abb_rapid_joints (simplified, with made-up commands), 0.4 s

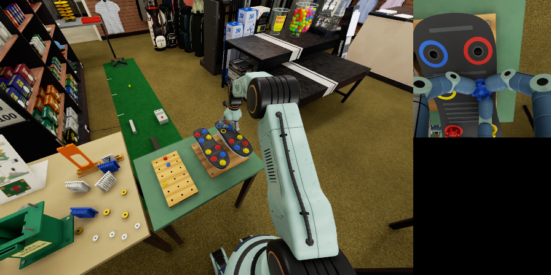R joints 15 49 68 2 56 98, 594 -160 129, -1 0 -100, -41 -91 0, 19, tips 0 -17 132, 16 3 132, -12 13 132. Torso joints 285. Base. Camera 45 183 773, 62 -22 -76, -34 -94 0
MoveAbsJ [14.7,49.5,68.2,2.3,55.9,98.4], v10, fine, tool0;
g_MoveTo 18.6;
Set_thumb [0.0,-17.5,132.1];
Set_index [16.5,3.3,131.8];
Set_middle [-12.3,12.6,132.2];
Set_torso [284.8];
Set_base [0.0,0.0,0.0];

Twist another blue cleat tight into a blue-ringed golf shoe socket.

MoveAbsJ [14.3,48.0,68.9,2.2,56.4,96.1], v20, fine, tool0;
g_MoveTo 3.2;
Set_thumb [0.0,-17.0,131.5];
Set_index [14.8,3.6,130.8];
Set_middle [-11.8,10.1,131.2];
